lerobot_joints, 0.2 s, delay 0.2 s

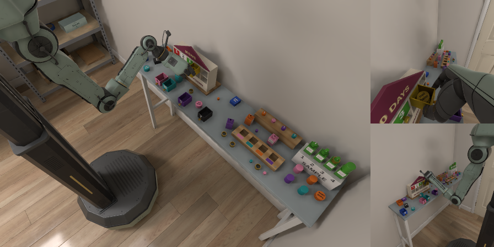R joints -6 10 111 -40 -90 95, 647 -72 158, 56 1 -83, 3 -100 0, 27, tips 19 24 149, 19 88 150, 8 54 76, -13 52 68. Torso joints 689. Base. Camera 72 -767 1008, 34 44 -83, 77 -63 -2
{"j1.pos": -6.5, "j2.pos": 10.3, "j3.pos": 111.2, "j4.pos": -39.8, "j5.pos": -90.2, "j6.pos": 94.7, "grip.pos": 24, "thumb_x.pos": 19.4, "thumb_y.pos": 24.3, "thumb_z.pos": 148.7, "index_x.pos": 19.4, "index_y.pos": 87.6, "index_z.pos": 149.9, "middle_x.pos": 8.3, "middle_y.pos": 54.1, "middle_z.pos": 76.0, "ring_x.pos": -13.3, "ring_y.pos": 51.8, "ring_z.pos": 67.9, "t1.pos": 689.3, "forward.pos": 0.0, "left.pos": 0.0, "turn_left.pos": 0.0}

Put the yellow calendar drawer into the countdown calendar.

{"j1.pos": -6.4, "j2.pos": 10.8, "j3.pos": 110.5, "j4.pos": -39.7, "j5.pos": -90.0, "j6.pos": 94.8, "grip.pos": 11, "thumb_x.pos": 20.4, "thumb_y.pos": 39.0, "thumb_z.pos": 146.3, "index_x.pos": 21.4, "index_y.pos": 72.8, "index_z.pos": 147.4, "middle_x.pos": 8.3, "middle_y.pos": 53.4, "middle_z.pos": 76.6, "ring_x.pos": -13.3, "ring_y.pos": 51.1, "ring_z.pos": 68.2, "t1.pos": 689.3, "forward.pos": 0.0, "left.pos": 0.0, "turn_left.pos": 0.0}
